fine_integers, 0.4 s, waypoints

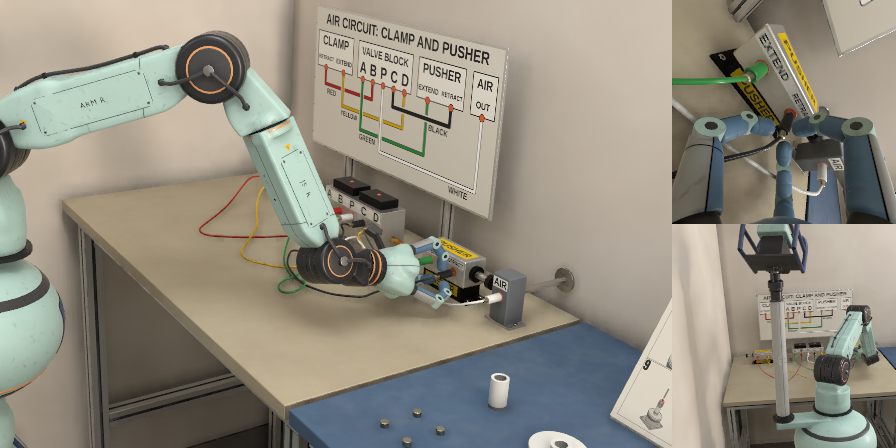R 650 -313 47, 96 -2 -29, 13 -86 49, 22, tips 0 -19 133, 16 9 132, -17 10 133. Base. Camera -341 -1431 671, 53 78 -34, 83 -55 4
65044,-31335,4658,22159,5802,16337,2227,0,-1942,13261,1566,908,13163,-1730,979,13275,0,0,0

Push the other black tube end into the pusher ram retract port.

65075,-31263,4675,22124,5818,16389,1369,0,-1427,13259,1238,674,13234,-1231,780,13275,-2,1,0
